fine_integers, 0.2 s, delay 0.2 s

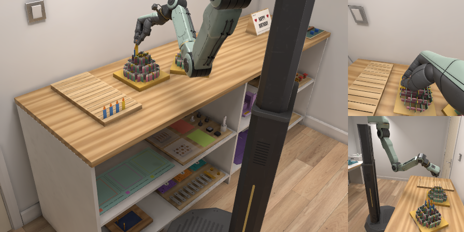R 579 -359 242, 27 44 -86, 85 -53 -1, 0, tips 19 46 149, 22 63 150, 8 53 80, -13 50 72. Base. Camera -168 1098 914, 29 -78 -56, -93 -37 4
57853,-35856,24158,-24524,-13483,-6708,0,1948,4613,14881,2226,6267,15049,793,5327,8037,-1337,4969,7158,0,0,0

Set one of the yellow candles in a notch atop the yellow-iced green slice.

60574,-44021,25635,-24435,-13610,-6622,34,2139,5311,14682,2335,5752,14899,795,5330,8029,-1336,5049,7076,1,0,1
